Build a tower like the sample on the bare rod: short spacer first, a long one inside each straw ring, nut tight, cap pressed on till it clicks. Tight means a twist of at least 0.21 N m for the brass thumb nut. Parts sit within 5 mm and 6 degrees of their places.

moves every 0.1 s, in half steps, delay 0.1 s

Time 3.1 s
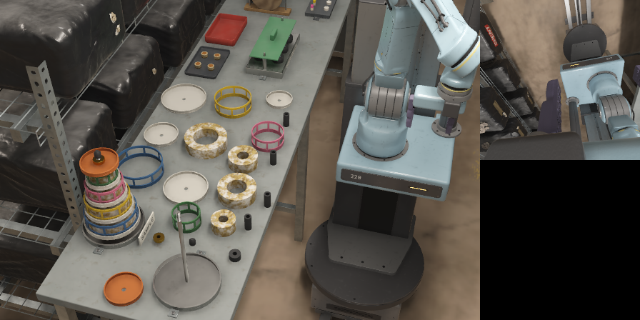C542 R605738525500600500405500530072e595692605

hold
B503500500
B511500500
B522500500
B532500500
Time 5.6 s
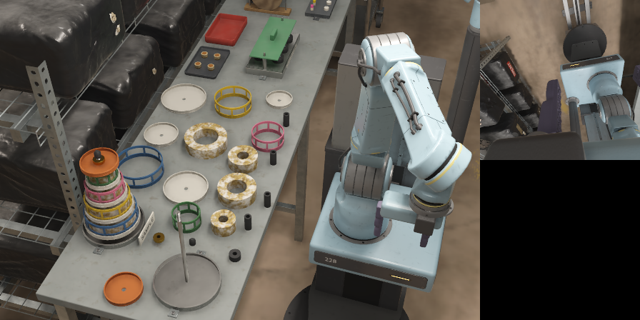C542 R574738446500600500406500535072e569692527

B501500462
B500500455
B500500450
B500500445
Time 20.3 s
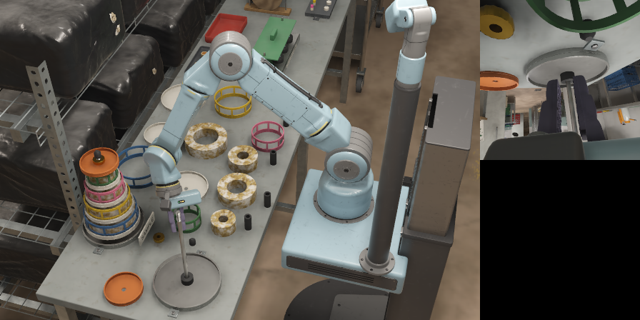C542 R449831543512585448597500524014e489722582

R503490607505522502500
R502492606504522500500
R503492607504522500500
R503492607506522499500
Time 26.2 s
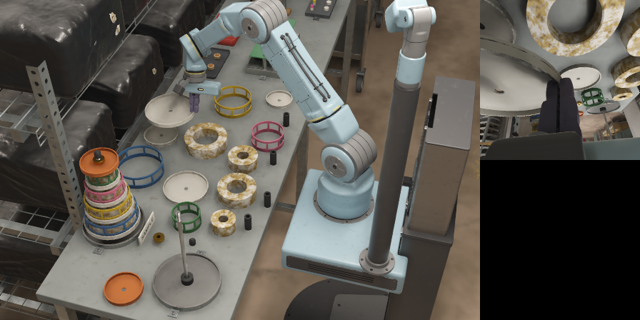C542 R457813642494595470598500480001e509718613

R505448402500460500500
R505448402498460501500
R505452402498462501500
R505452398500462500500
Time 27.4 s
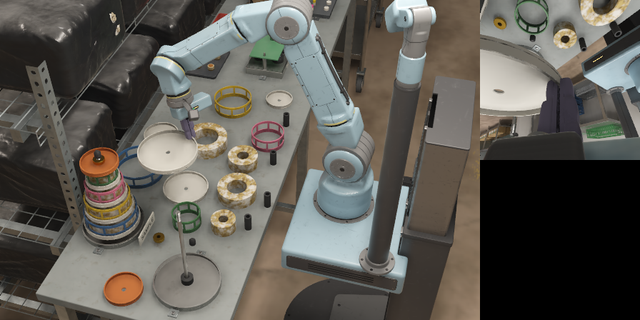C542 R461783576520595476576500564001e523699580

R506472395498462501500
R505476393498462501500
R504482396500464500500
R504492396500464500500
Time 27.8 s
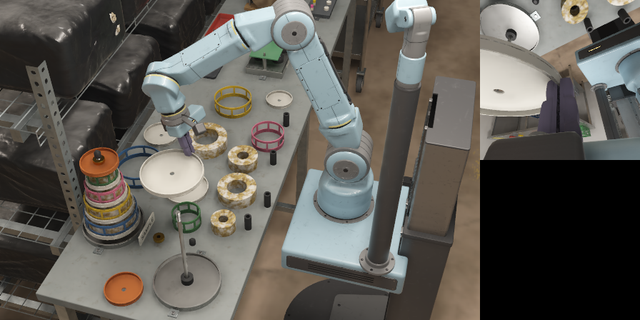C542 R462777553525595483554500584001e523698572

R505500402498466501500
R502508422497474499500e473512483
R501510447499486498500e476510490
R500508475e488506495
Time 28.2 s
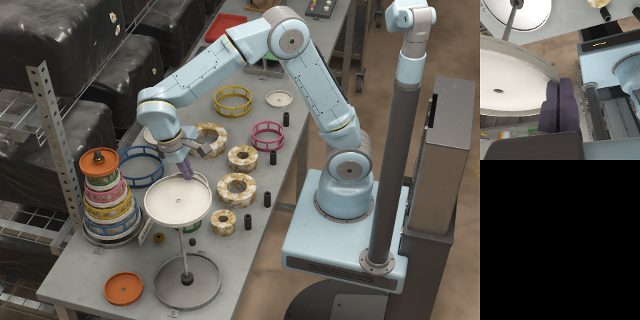C542 R463777532529595490532500595001e518700567

hold
R500500500498500501500
hold
hold
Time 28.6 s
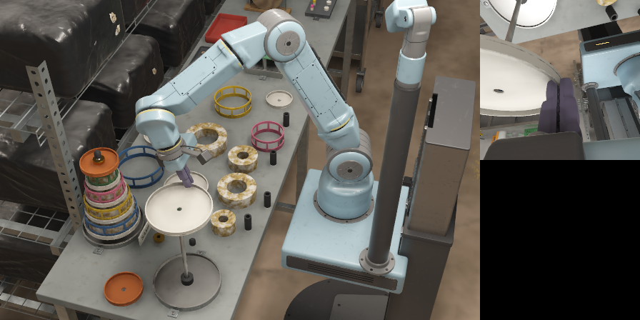C542 R463778529529595491530500595001e516701566

R497500499496500502500
R494504497495500503500
R495508498
R497512499
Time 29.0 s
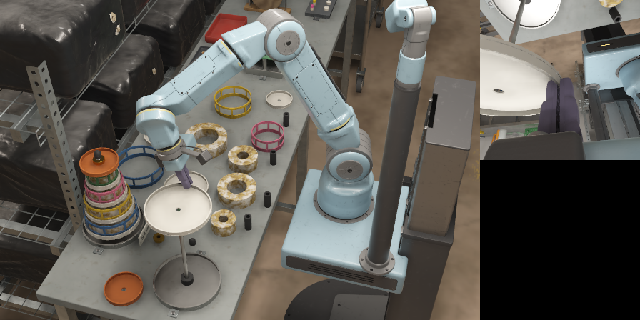C542 R462778528528595488530503595001e516701566

R500516500
R500522500
R500536500
R500552500
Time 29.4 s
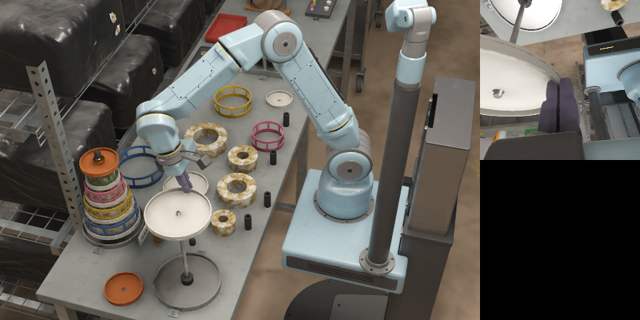C542 R462783528528595488530503595001e515702566

R500566500
R500576500
R500578500
R500576500
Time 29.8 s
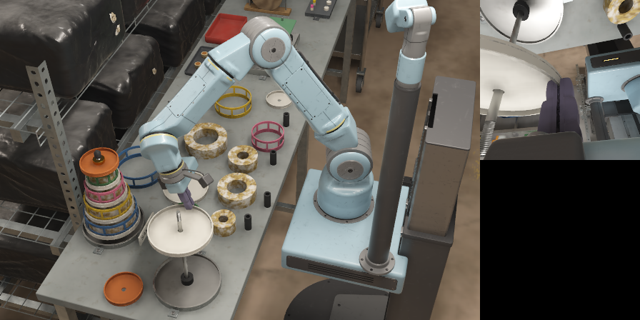C542 R462798528528595488530503595001e508705566

R500576500
R501578502
R501576502
R500574500
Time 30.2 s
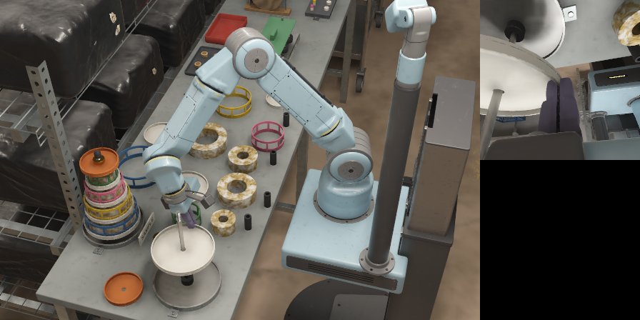C542 R462816528528595488530503595001e500711565

R500576500
R500576500
R500564500
R500552500
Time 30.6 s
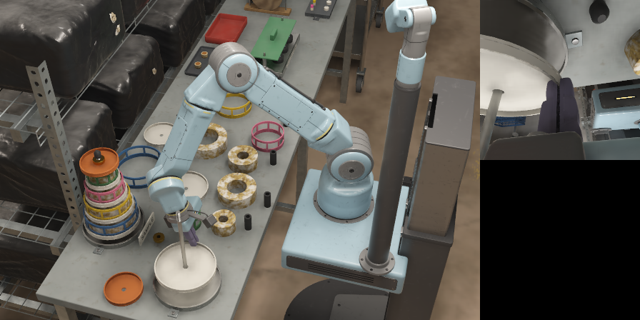C542 R462832528528595488530503595001e490720563

R500534500
R500522500
R500510500
hold
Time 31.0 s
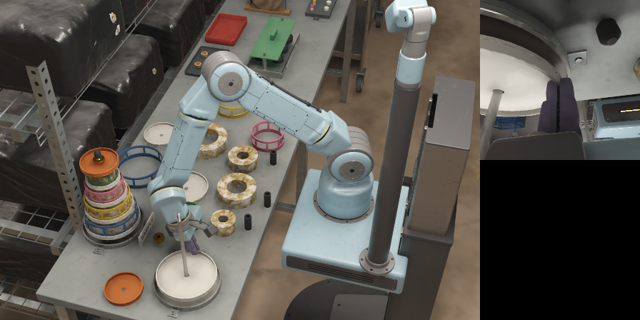C542 R462840528528595488530503595001e485725562

hold
R499500498500500500510
R497500495500500500507
hold
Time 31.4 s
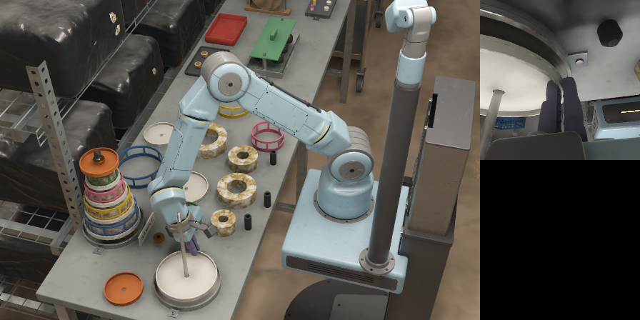C542 R461840528528595488530503595010e485725562

hold
hold
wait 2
R500482500
R500466504
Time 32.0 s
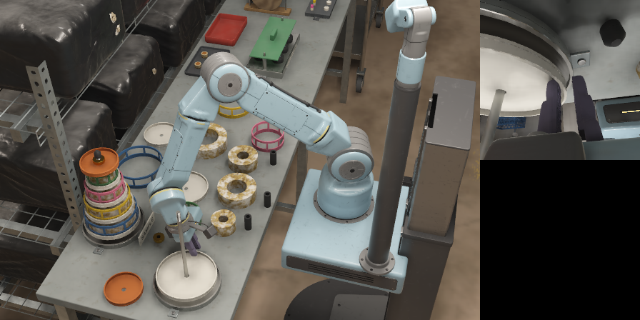C542 R461839528528595488530503595013e485725562

R499464519
R497474538499500498525
R496480565500500496500
R495480589499500494500
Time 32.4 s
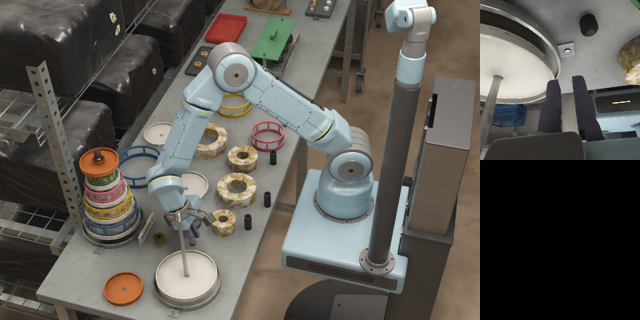C542 R461832534529595488530503595016e489721565

R494482603497500490500
R494486603497500490500
R492490604499498489500
R494490603499498489500
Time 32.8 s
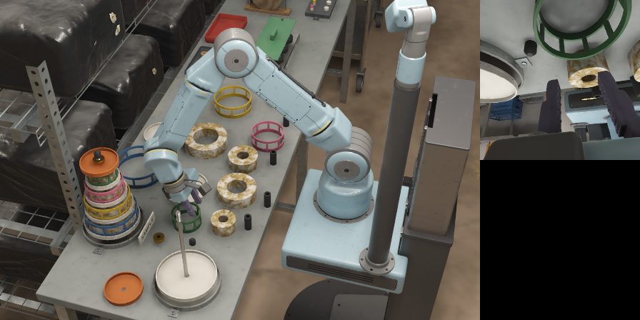C542 R460829556535593487530502595038e491719578

R494492603500500491500
R494492605500500491500
R493494606497500490500
R492496604497500490500
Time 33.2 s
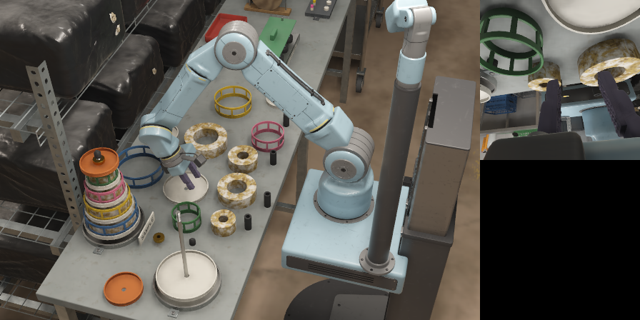C542 R458827579542590486530501595038e492721589

R494498605500500491500
R494500605500500491500e496530552
R494504603497500490500
R494508603497500490500
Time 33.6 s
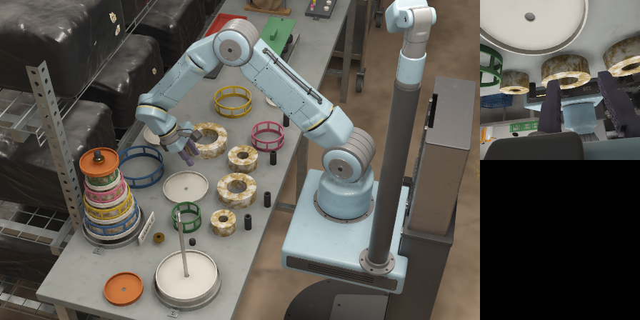C542 R457826602548586484530501595038e491727600

R493510599500500491500
R493514594500500491500
R495516575499500494500
R496516552
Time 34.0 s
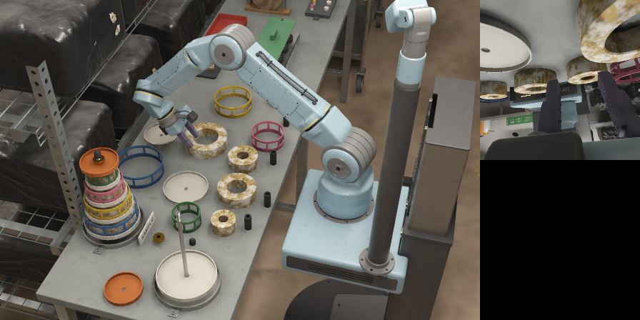C542 R455829624554582483530500595038e489736610

R498508526
hold
hold
hold
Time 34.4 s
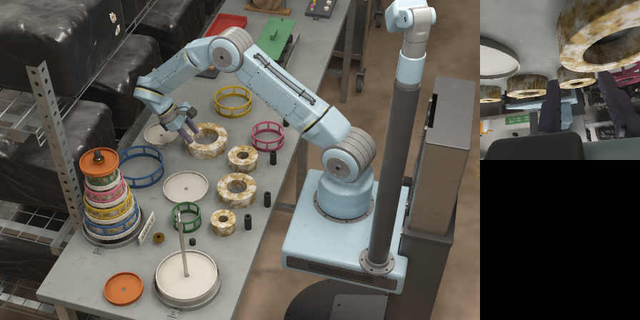C542 R455830629554582483530500595038e488740614

R517512493
R531524490499500498500
R527528490
R515530494
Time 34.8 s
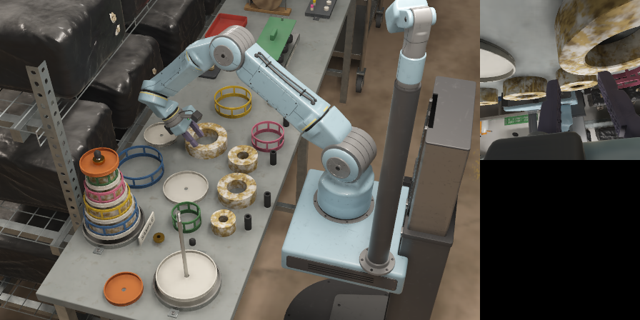C542 R459834628555582483530500595038e489740614

R505528497
R503524501
R501522502
R501520502
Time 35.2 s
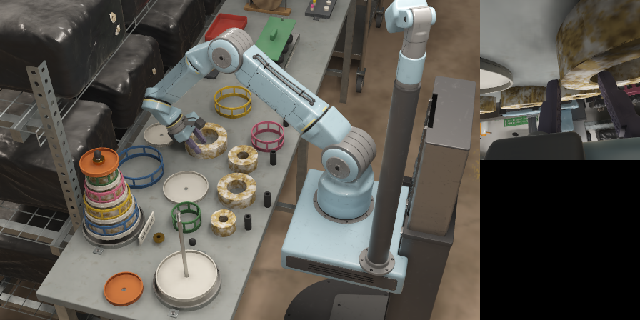C542 R460840627555582483530500595038e488742615

R499512503
R500504500
hold
R500500500
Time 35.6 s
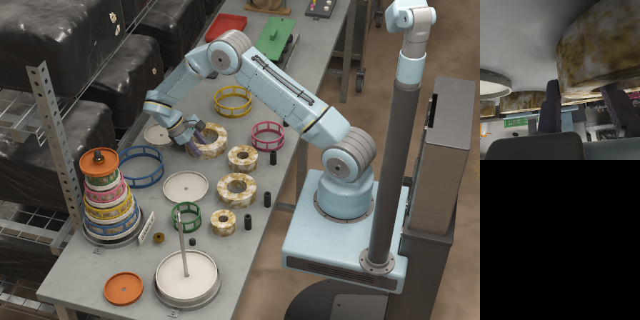C542 R461842627555582483530500595038e487744616

R500500500500500500484
hold
hold
hold
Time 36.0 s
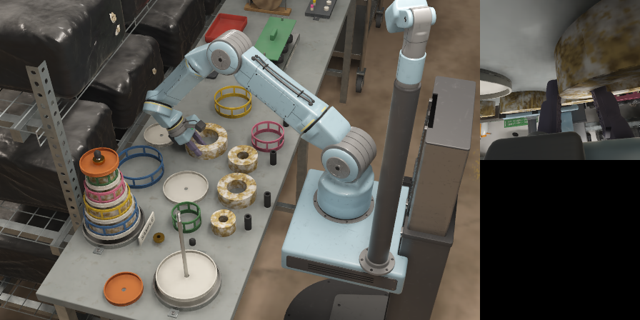C542 R461842627555582483530500595029e487744616

hold
hold
R499496498500500500490
R497480490
R497462477
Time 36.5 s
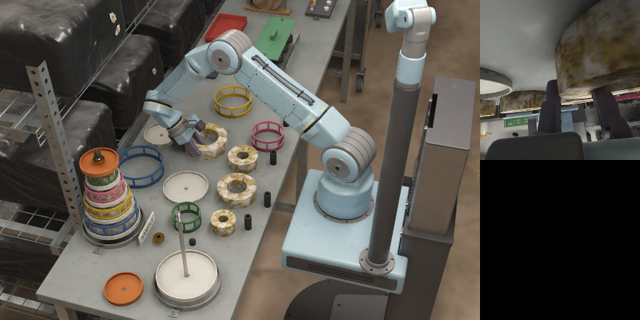C542 R460841627555582482530500595029e487744616

R494444454502508499500
R491430437502518499500
R488426430500522500500e523448470
R487428425500522500500e523452470
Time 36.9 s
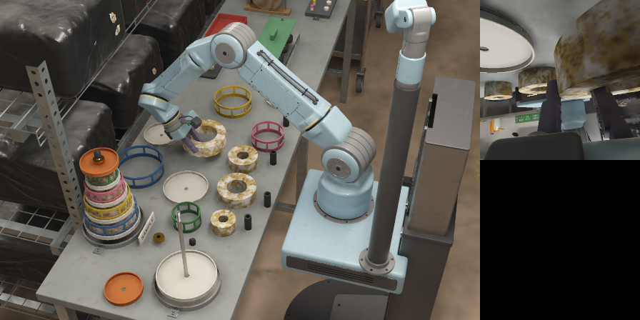C542 R459828616553582478538500592029e490735610

R488430422500522500500
R489430420499522498500
R487432421499522498500
R486434419500522500500
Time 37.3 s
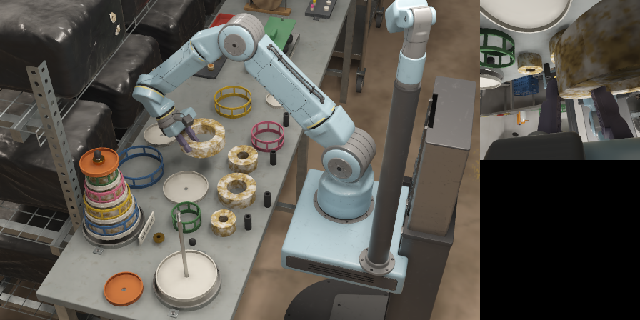C542 R456813599549582469554500584029e495724602

R486434419500522500500
R485434417500522500500
R486438419500522500500
R487436416500522500500
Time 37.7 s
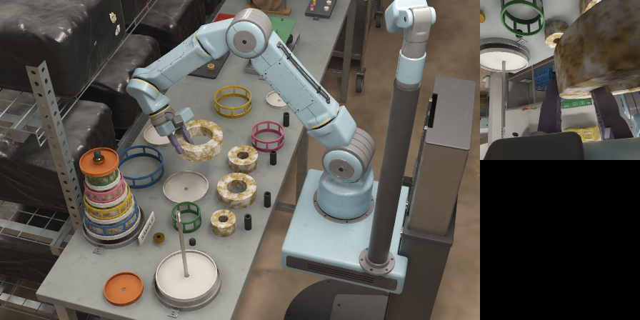C542 R453798580542582462567500574029e500716593

R486440414499522498500
R485442413499522498500
R485444413500522500500
R484444411500524500500
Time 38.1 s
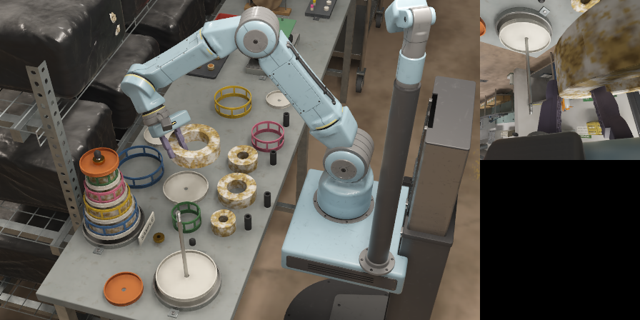C542 R450785561536582455579499561029e505710584

R483450409500524500500
R485456408500522500500
R485460404500522500500
R484464402498522501500
